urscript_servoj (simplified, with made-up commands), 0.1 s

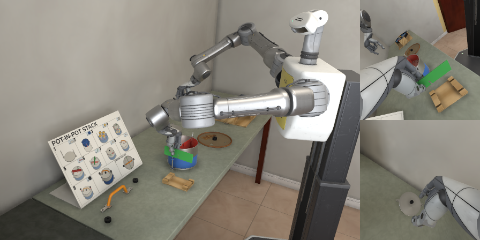R joints 95 88 -117 103 -119 43 -103, 586 -473 221, -1 0 -100, 91 -42 -1, 36, tips 13 15 134, 17 87 136, 7 47 80, -11 43 72. L joints 80 42 -89 97 120 -48 -62, 569 22 153, 0 -1 -100, 43 90 -1, 0, tips 17 -43 134, 26 -58 135, 7 -57 135, -11 -46 60. Torso joints 791. Base. Camera 404 1230 822, 11 -92 -39, -99 -13 4
right: servoj([1.6650, 1.5425, -2.0449, 1.8018, -2.0810, 0.7419, -1.7903])
right: rq_move(167)
right: set_thumb([0.013, 0.015, 0.134])
right: set_index([0.017, 0.087, 0.136])
right: set_middle([0.007, 0.047, 0.080])
right: set_ring([-0.011, 0.043, 0.072])
left: servoj([1.4029, 0.7254, -1.5502, 1.6879, 2.1005, -0.8404, -1.0833])
left: rq_move(255)
left: set_thumb([0.017, -0.043, 0.134])
left: set_index([0.026, -0.058, 0.135])
left: set_middle([0.007, -0.057, 0.135])
left: set_ring([-0.011, -0.046, 0.060])
set_torso([0.791])
set_base([0.000, 0.000, 0.0000])

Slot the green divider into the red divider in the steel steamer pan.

right: servoj([1.6617, 1.5400, -2.0451, 1.8008, -2.0853, 0.7398, -1.7859])
right: set_thumb([0.013, 0.014, 0.134])
left: servoj([1.4434, 0.6554, -1.5140, 1.6537, 2.1185, -0.8663, -1.0384])
left: set_thumb([0.017, -0.058, 0.128])
left: set_index([0.024, -0.051, 0.132])
left: set_middle([0.006, -0.050, 0.131])
set_torso([0.793])
set_base([0.000, 0.000, 0.0002])
